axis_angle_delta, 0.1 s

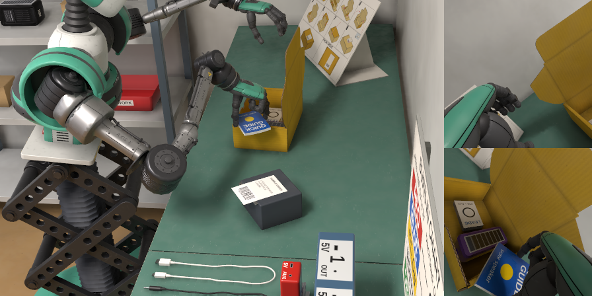R 493 12 113, 4 -2 -100, 95 32 3, 51, tips 15 -3 124, 15 81 125, 6 44 63, -10 43 56, -22 42 51. L 557 370 204, 37 -25 -90, -84 31 -43, 59, tips 15 -10 125, 21 -84 125, 4 -84 125, -12 -84 121, -28 -86 109. Base. Camera 525 -1535 982, -7 85 -53, 100 3 -8

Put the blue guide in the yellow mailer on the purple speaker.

right position: 1.8 3.9 0.0; rotation: -0.03 -0.03 -1.00 10.0; gripper: 3.6; thumb: 0.1 1.4 0.1; index: 0.1 -1.1 0.0; middle: 0.0 0.0 0.1; ring: 0.0 -0.1 0.0; little: 0.1 0.0 0.1
left position: 0.0 0.0 0.0; rotation: -0.87 -0.37 -0.31 0.1; thumb: 0.0 0.0 0.0; index: 0.0 -0.1 0.0; middle: 0.0 0.0 0.0; ring: 0.0 -0.1 0.0; little: 0.0 0.0 0.0
base: 0.0 0.0 0.0
